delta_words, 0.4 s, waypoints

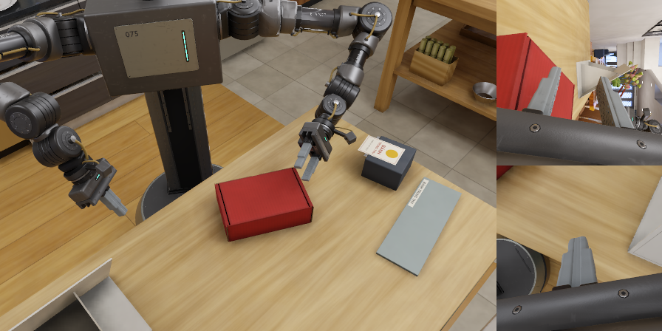R -329 782 603, 45 88 -15, -20 -6 -98, 0. L 116 794 731, -43 21 -88, -41 -91 -2, 44. Base. Camera 938, -2 73 69, 100 3 0

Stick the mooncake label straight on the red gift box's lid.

R right 0 open 1 L right 44 up 8 near 10 tipaway 9 ccw 21 tipleft 22 B500500500
